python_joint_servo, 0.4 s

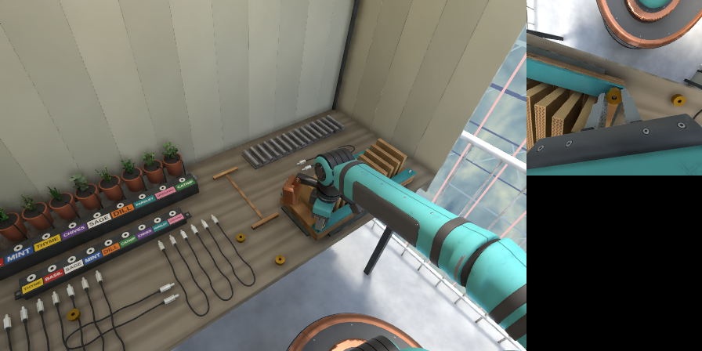R joints -3 -22 129 0 73 -41, 421 20 68, 0 0 -100, -69 72 0, 25. Base. Camera -26 397 805, 66 -27 -70, -36 -93 3
arm.servo_j([-0.057, -0.378, 2.249, 0.000, 1.269, -0.711])
arm.gripper.move(0.025)
base.move(0.000, 0.000, 0.000)

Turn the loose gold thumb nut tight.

arm.servo_j([-0.056, -0.378, 2.250, 0.000, 1.269, 0.210])
arm.gripper.move(0.000)
